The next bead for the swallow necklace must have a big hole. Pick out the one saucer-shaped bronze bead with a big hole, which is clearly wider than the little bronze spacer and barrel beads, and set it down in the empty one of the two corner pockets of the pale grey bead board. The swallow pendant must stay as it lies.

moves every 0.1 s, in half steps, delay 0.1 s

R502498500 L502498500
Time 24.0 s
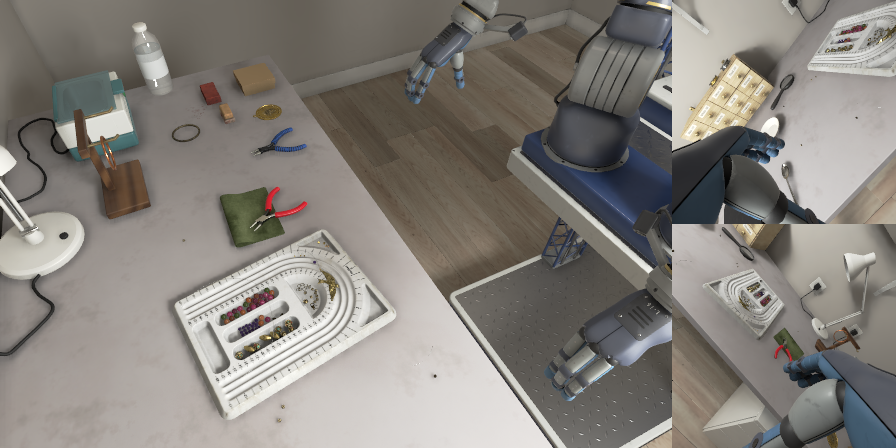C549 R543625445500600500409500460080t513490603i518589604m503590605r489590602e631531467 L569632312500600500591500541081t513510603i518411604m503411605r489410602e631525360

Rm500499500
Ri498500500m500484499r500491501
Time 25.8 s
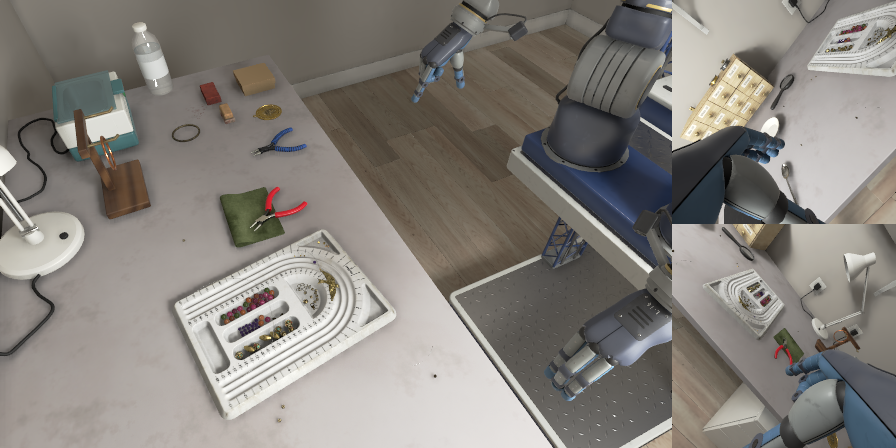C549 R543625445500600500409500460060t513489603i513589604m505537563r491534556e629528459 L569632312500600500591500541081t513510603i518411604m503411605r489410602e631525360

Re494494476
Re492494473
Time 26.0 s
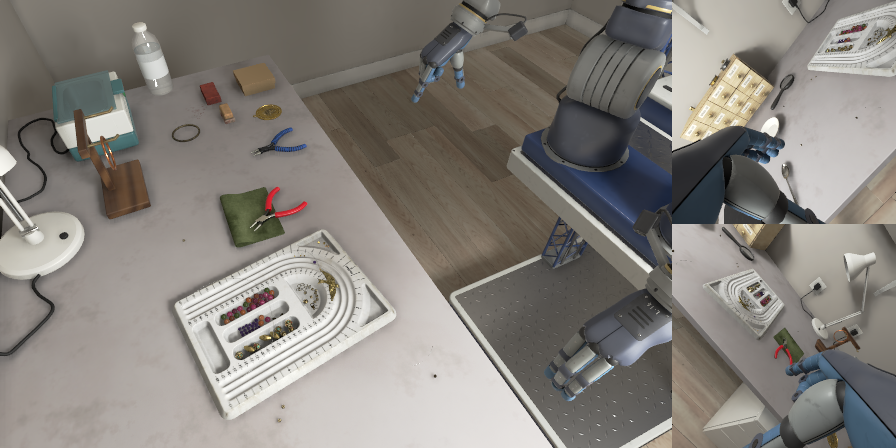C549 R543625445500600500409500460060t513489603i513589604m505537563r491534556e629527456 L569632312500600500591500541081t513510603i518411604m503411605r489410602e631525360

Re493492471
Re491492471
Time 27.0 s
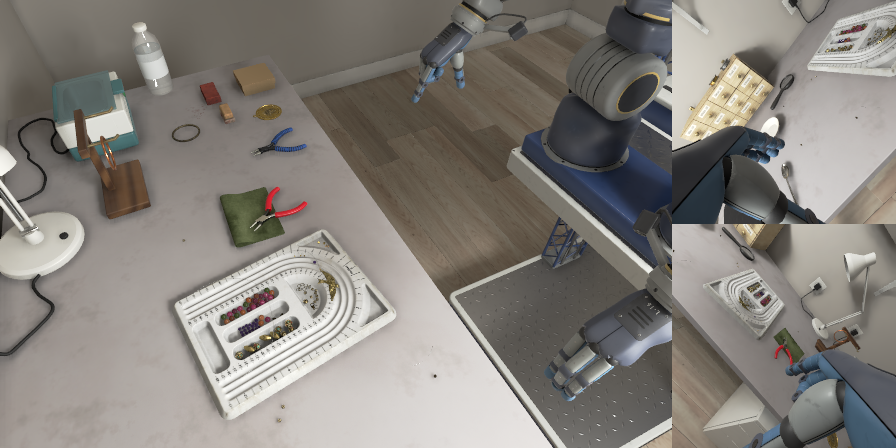C549 R543625445500600500409500460060t513489603i513589604m505537563r491534556e624524441 L569632312500600500591500541081t513510603i518411604m503411605r489410602e631525360

hold
Re492498484
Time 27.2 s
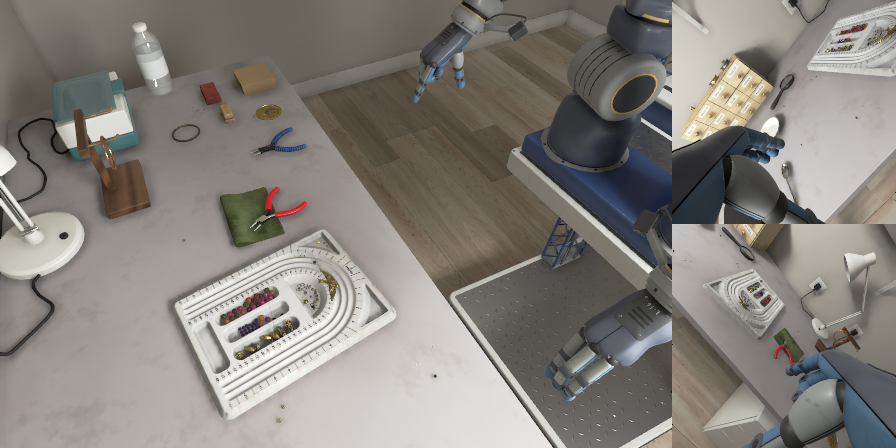C549 R543625445500600500408500460060t513489603i513589604m505537563r491534556e623524440 L569632312500600500591500541081t513510603i518411604m503411605r489410602e631525360

Rt500504501i500496501
R496500493500492500500t500509500i499490498
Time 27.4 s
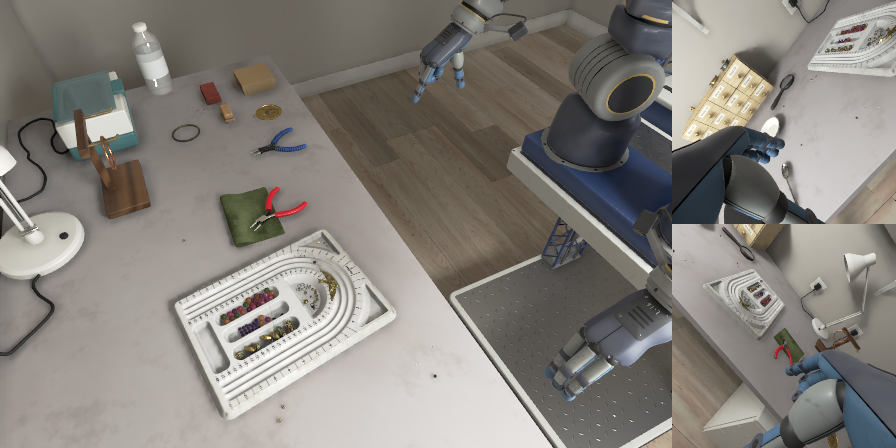C549 R543625446500600500408500460059t513490603i513588604m505537563r491534556e622524438 L569632312500600500591500541081t513510603i518411604m503411605r489410602e631525360

R490502483500480500500t500511496i500487494
R477506468500474500500t500513490i500486487
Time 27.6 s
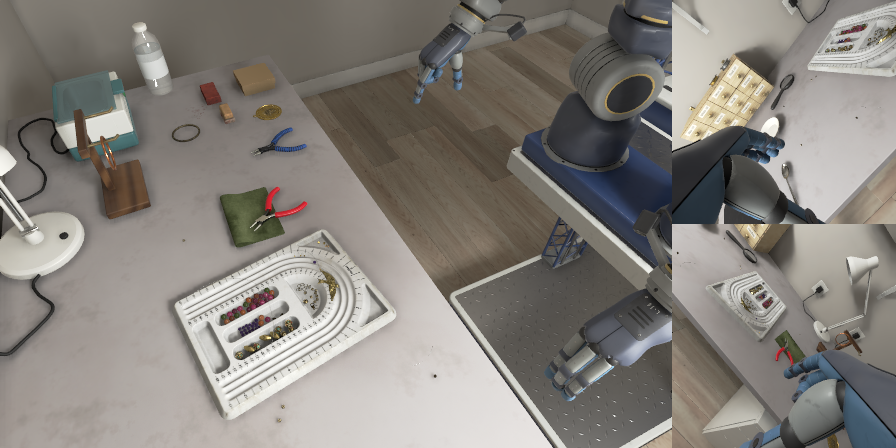C549 R542625444500600500412500453047t513498604i513578603m505537563r491534556e619523438 L569632312500600500591500541081t513510603i518411604m503411605r489410602e631525360

R464510452500468502500t500512487i500489488
R453514439500464502500t500512490i500490493
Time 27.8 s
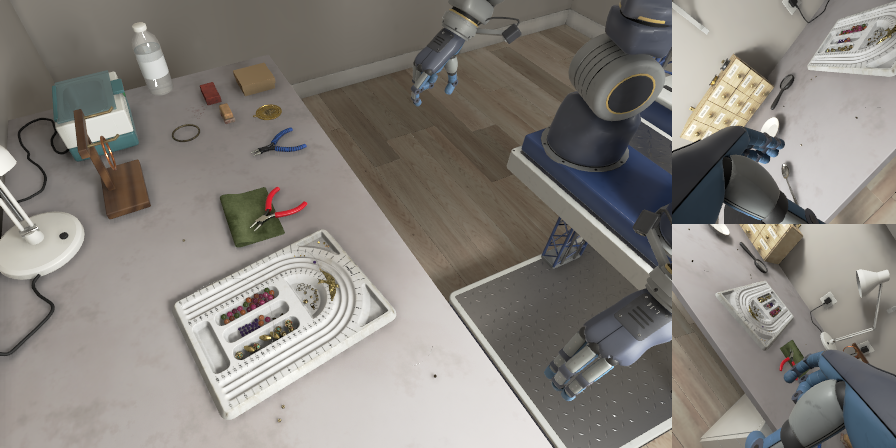C549 R538626438500600500418500443034t513506596i513570594m505537563r491534556e613523438 L569632312500600500591500541081t513510603i518411604m503411605r489410602e631525360

R449516432500464500500t501511495i501490498
R445518429500466500500t501510498i502488500
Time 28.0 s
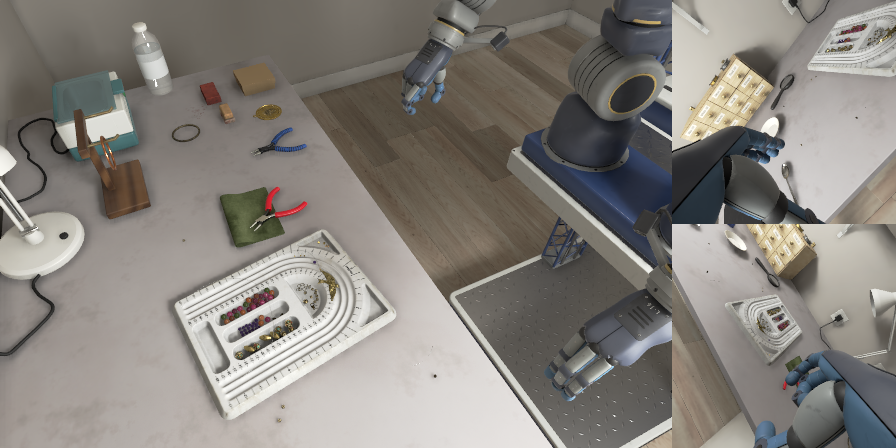C549 R532628431500600501427500432025t513513591i513564592m505537563r491534556e604524436 L569632312500600500591500541081t513510603i518411604m503411605r489410602e631525360

R445518429498466500500t501512499i501489500e421516485
R446520427498464500500i501495500
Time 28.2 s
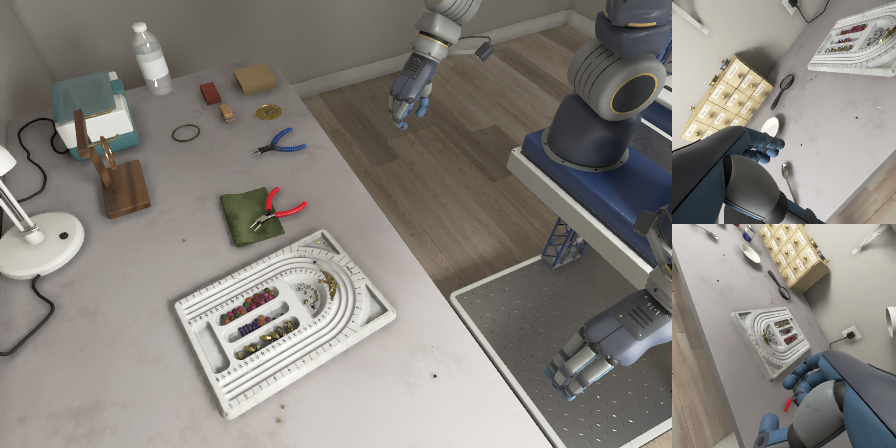C549 R526631423501600500436501423015t514519591i514557592m505537563r491534556e595526434 L569632312500600500591500541081t513510603i518411604m503411605r489410602e631525360

R447522430500466502500i500496500
R447524430500466502500t500504500
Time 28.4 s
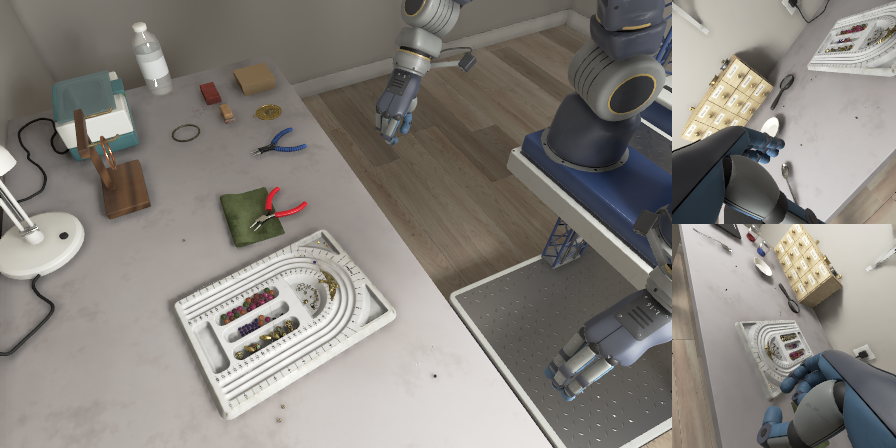C549 R519633415500600500447500415009t514524591i515555592m505537563r491534556e587529432 L569632312500600500591500541081t513510603i518411604m503411605r489410602e631525360

R447526430500464502500t500497499i501493498m500500499r500500499
R447528430500464502500t500496500i500499500r501500500
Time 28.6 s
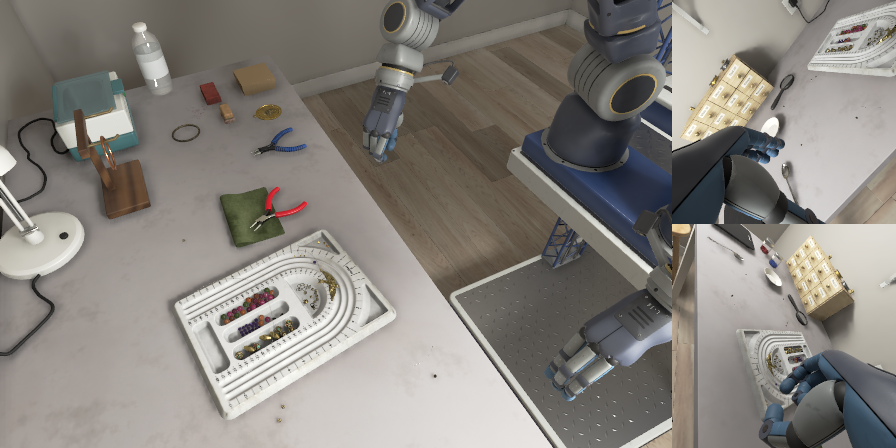C549 R513636407500600500459500409007t514525590i515552592m505537562r491534556e578532429 L569632312500600500591500541081t513510603i518411604m503411605r489410602e631525360

R447528430500466500500t501501499i501497499
R447532431500466500500t501511497i501492496m500500498r500500498
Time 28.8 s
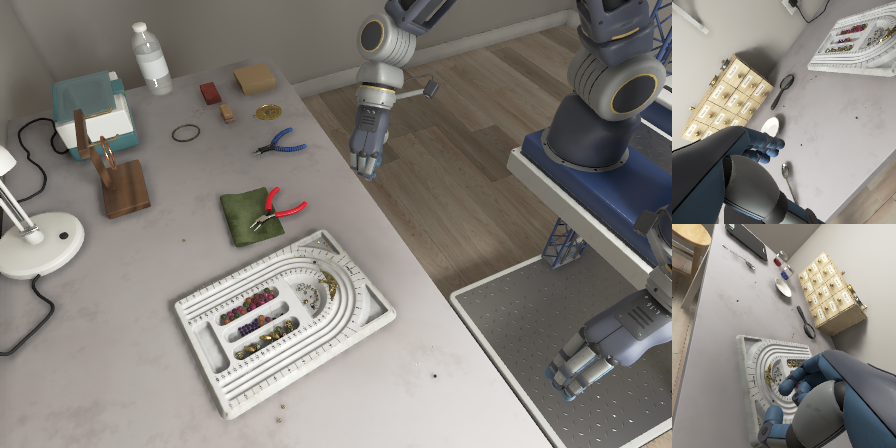C549 R507640399500600500472500404009t514522590i515551591m505537562r492534555e570537426 L569632312500600500591500541081t513510603i518411604m503411605r489410602e631525360

R449534432498466500500t500502500i500501500m500500501r499500500
R450536434500466502500t500500501i499504501m500500501
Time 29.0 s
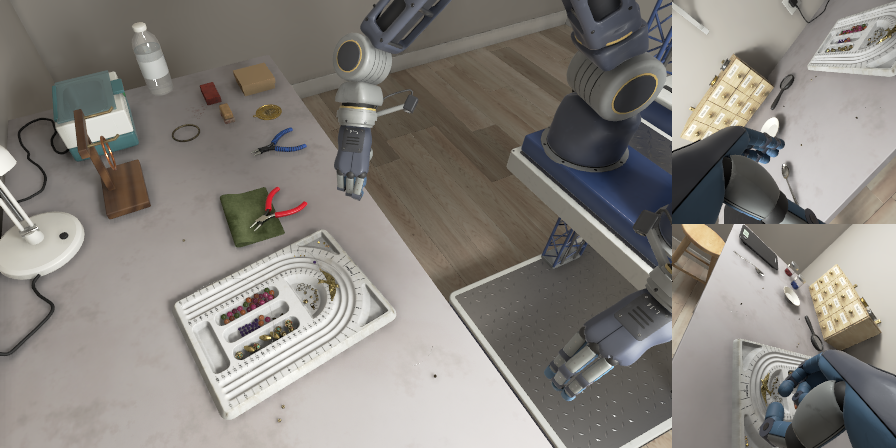C549 R501644391501600500485500401000t515529589i516547589m505537561r492534554e562543422 L569632312500600500591500541081t513510603i518411604m503411605r489410602e631525360

R450538434500464502500r500500501e436566460
R450544436500464500500
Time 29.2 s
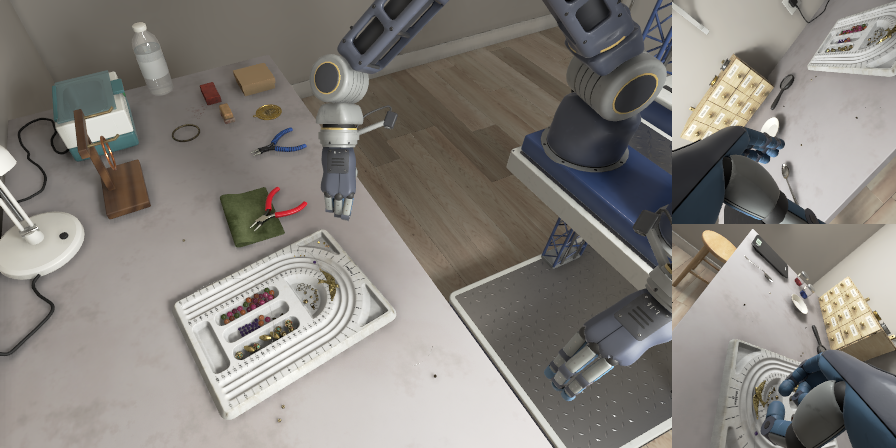C549 R495648384500600500499500400005t515526590i515552591m505537562r491534555e555550418 L569632312500600500591500541081t513510603i518411604m503411605r489410602e631525360

R451548439500466500500
R455552440498466501500
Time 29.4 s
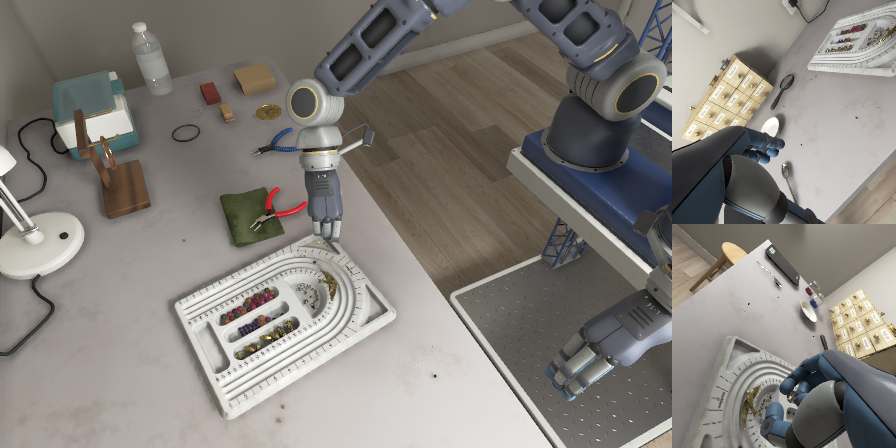C549 R490654377501600500512500401006t515526591i515553591m505537562r492534555e548559414 L569632312500600500591500541081t513510603i518411604m503411605r489410602e631525360

R458556443500466502500
R464554454500466502500
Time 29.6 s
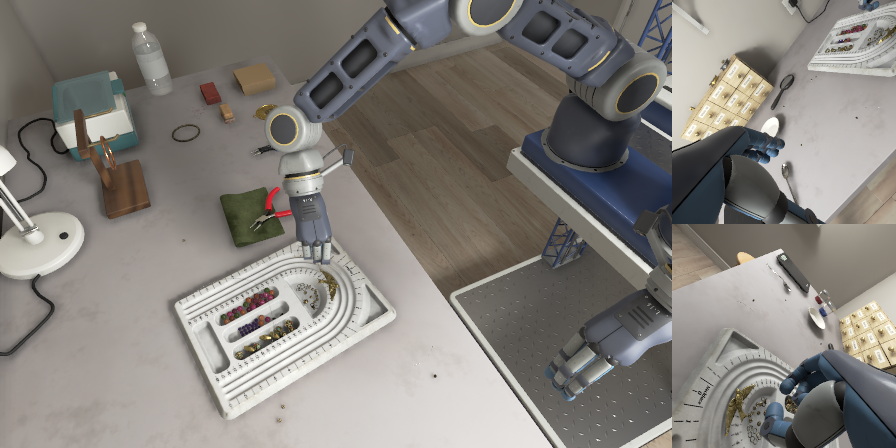C549 R485660371500600500525500403006t515526591i515553591m505537562r492534555e542570410 L569632312500600500591500541081t513510603i518411604m503411605r489410602e631525360

R472550464500466502500
R481544475500470502500
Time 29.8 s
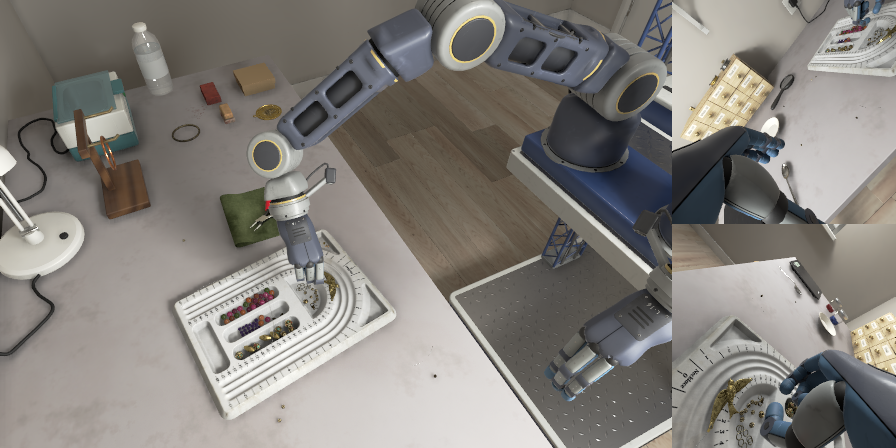C549 R481666367500600500538500407006t515526591i515553591m505537562r492534555e537580408 L569632312500600500591500541081t513510603i518411604m503411605r489410602e631525360

R490538483500476500500
R494526492500486500500
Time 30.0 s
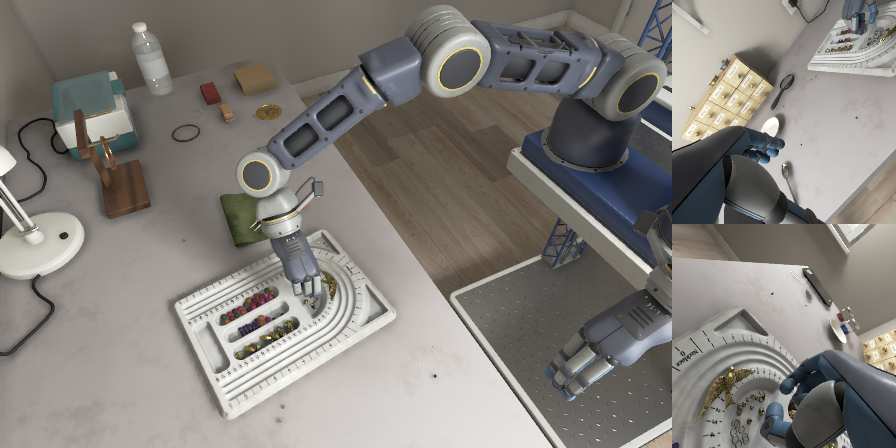C549 R480671365500600500547500412006t515526591i515553591m505537562r492534555e535588406 L569632312500600500591500541081t513510603i518411604m503411605r489410602e631525360

R497514497
R499504498
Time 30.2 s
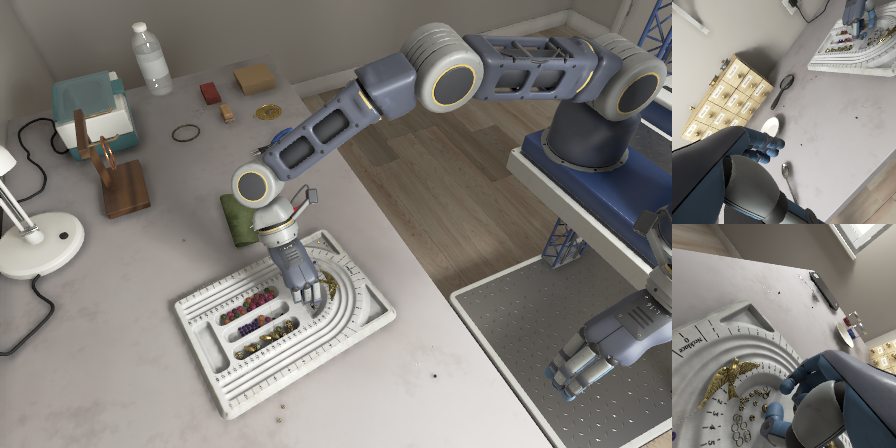C549 R479672364500600500549500413006t515526591i515553591m505537562r492534555e534591406 L569632312500600500591500541081t513510603i518411604m503411605r489410602e631525360

hold
hold
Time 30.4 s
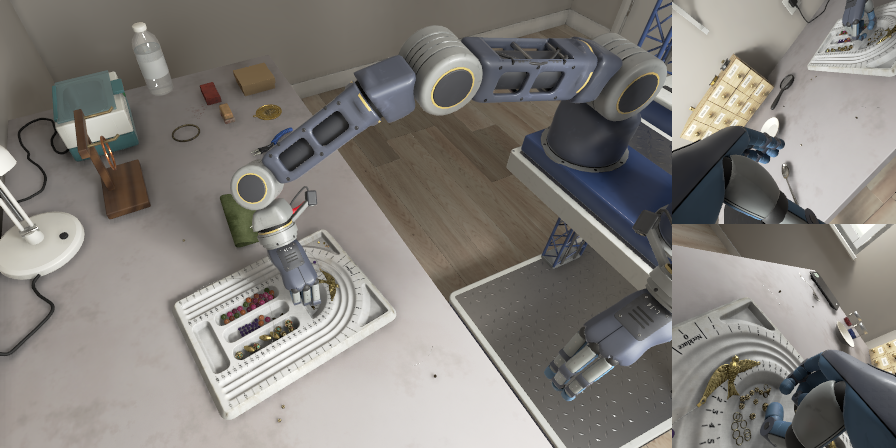C549 R479673364500600500549500413006t515526591i515553591m505537562r492534555e534591406 L569632312500600500591500541081t513510603i518411604m503411605r489410602e631525360

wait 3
R503496503
hold
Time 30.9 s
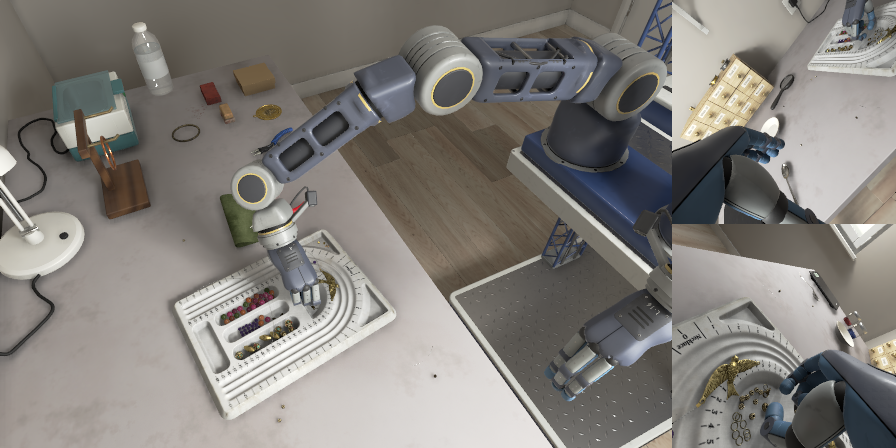C549 R479673364500600500548500413006t515526591i515553591m505537562r492534555e534591406 L569632312500600500591500541081t513510603i518411604m503411605r489410602e631525360

hold
hold
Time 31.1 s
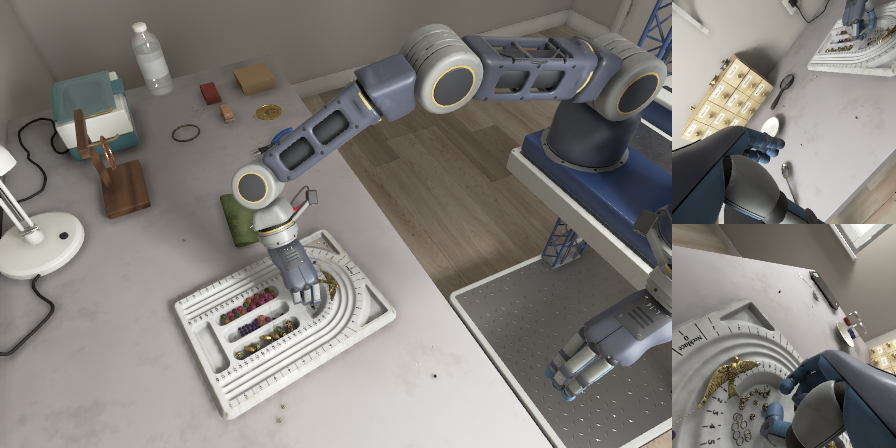C549 R480673364500600500548500413006t515526591i515553591m505537562r492534555e534591406 L569632312500600500591500541081t513510603i518411604m503411605r489410602e631525360

R496512499498500500500
R495526497
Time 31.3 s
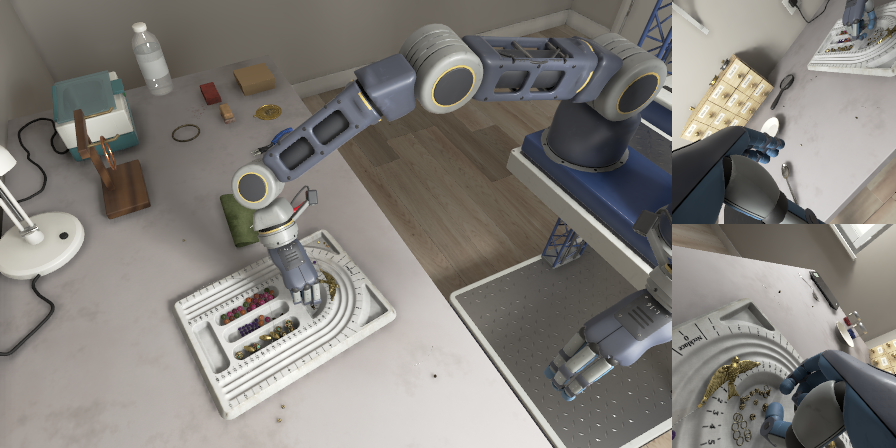C549 R479673364500600500548500413006t515526591i515553591m505537562r492534555e534592406 L569632312500600500591500541081t513510603i518411604m503411605r489410602e631525360

R497526497
R500518500
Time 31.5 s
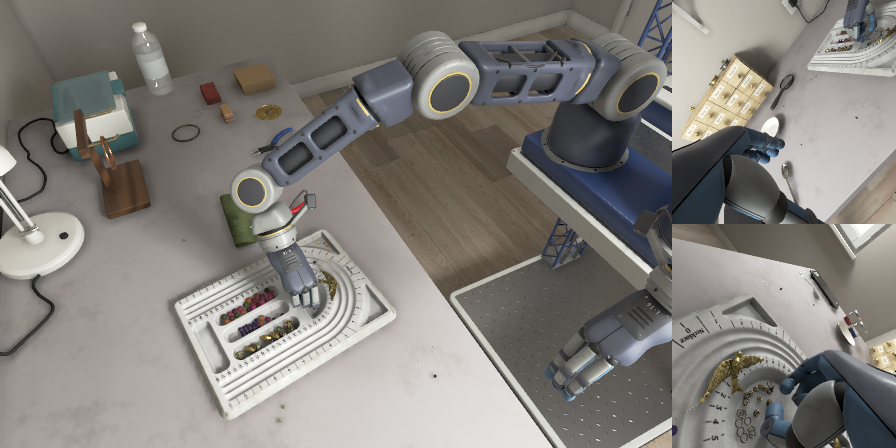C549 R479676364500600500548499413006t515526591i515553591m505537562r492534555e533596406 L569632312500600500591500541081t513510603i518411604m503411605r489410602e631525360

R500510500
R502506500
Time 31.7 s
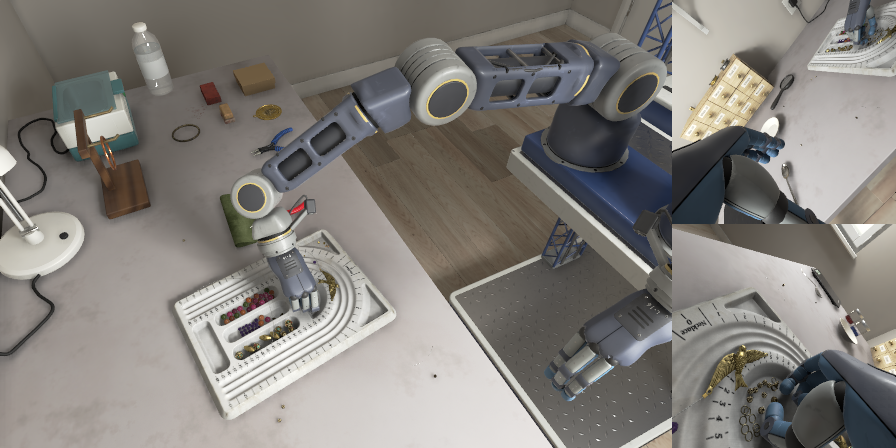C549 R478678364500600500548500412006t515526591i515553591m505537562r492534555e533597406 L569632312500600500591500541081t513510603i518411604m503411605r489410602e631525360

hold
hold
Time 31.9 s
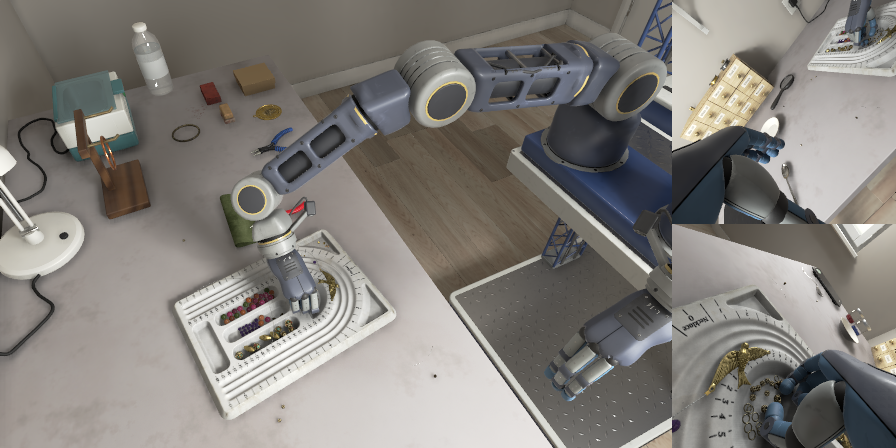C549 R478679364500600500548500412006t515526591i515553591m505537562r492534555e533597406 L569632312500600500591500541081t513510603i518411604m503411605r489410602e631525360

Rt500506500i501496500
hold
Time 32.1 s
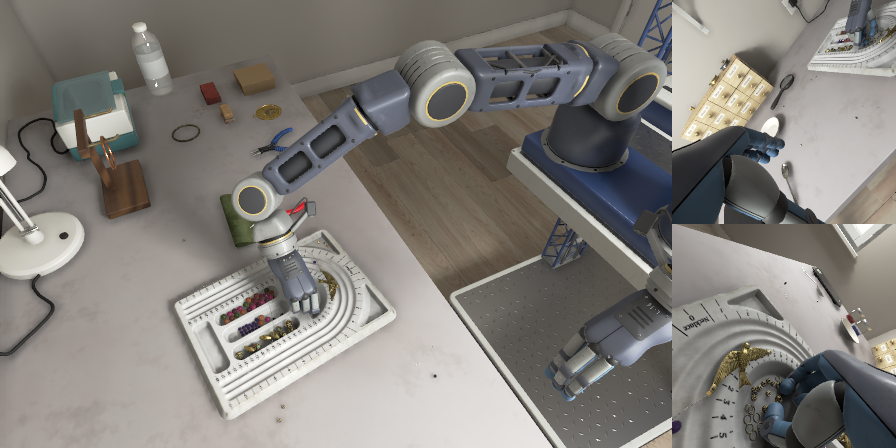C549 R478679364500600500548500412006t515526591i515553591m505537562r492534555e533597406 L569632312500600500591500541081t513510603i518411604m503411605r489410602e631525360

Ri501495500
Rt500503500i500495500
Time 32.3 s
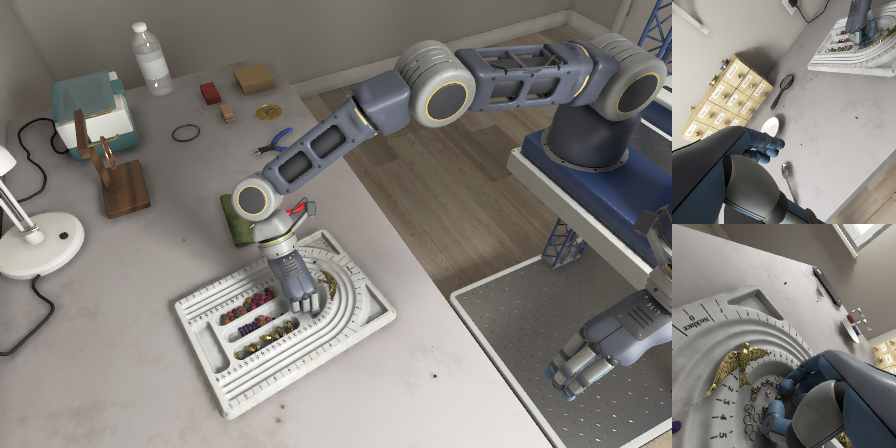C549 R478679364500600500548500412000t515530591i516550591m505537562r492534555e533597406 L569632312500600500591500541081t513510603i518411604m503411605r489410602e631525360

Rt500502500i500496500
Rt500497500
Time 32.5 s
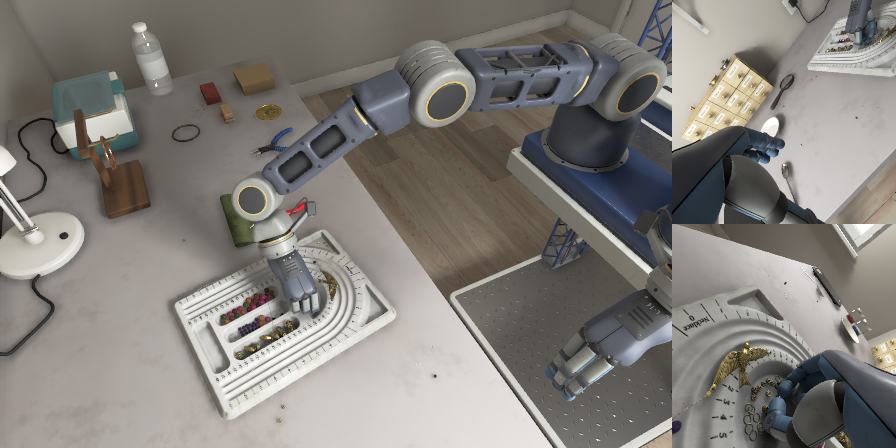C549 R478679364500600500548500413000t515531591i515547592m505537562r492534555e533597406 L569632312500600500591500541081t513510603i518411604m503411605r489410602e631525360

Rt500500498i500498498
Rt501503497i501496497m500500498r500500498
